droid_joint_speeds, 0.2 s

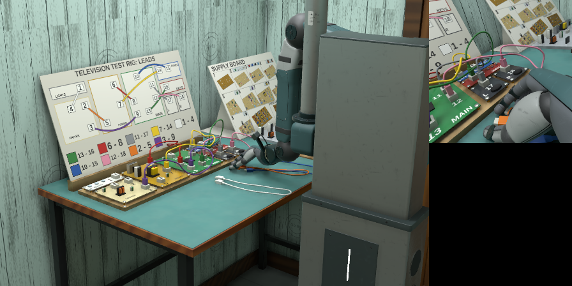R joints -75 71 109 -63 68, 170 573 15, -39 74 -56, 89 46 0, 12, tips 15 28 124, 15 65 126, 6 44 75. Torso joints 695. Base. Camera -1331 -525 698, 75 59 -31, 62 -79 0

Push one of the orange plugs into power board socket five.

[0.06, 0.03, 0.04, -0.07, 0.00, 0.88, 0.000, 0.000, 0.000, 0.000, 0.000, 0.000, 0.000, 0.000, 0.000, 0.000, 0.000, 0.000, 0.00]
